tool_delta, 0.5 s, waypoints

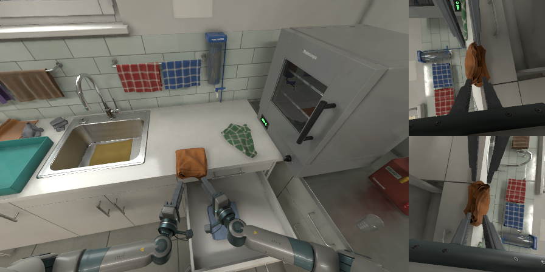R 0 697 380, -45 20 87, -4 -98 21, 30. L -112 699 359, 13 16 98, 3 99 -17, 29. Base. Head 3 45. Camera 1629, 0 71 71, 100 0 0

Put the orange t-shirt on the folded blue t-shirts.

R505497499497497499500 L501500500500500500500 B500501500
